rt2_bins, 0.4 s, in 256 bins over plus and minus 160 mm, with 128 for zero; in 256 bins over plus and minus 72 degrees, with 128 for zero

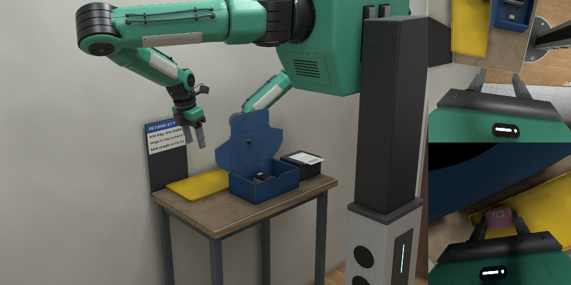R 494 -21 20, -20 5 -98, 25 97 0, 56. L 391 274 249, 1 -21 -98, -100 0 -1, 60. Base. Camera -746 1044 699, 76 -57 -32, -61 -79 -4

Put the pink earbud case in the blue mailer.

0 128 128 137 128 128 128 135 128 128 128 128 128 128 115 128 128 128
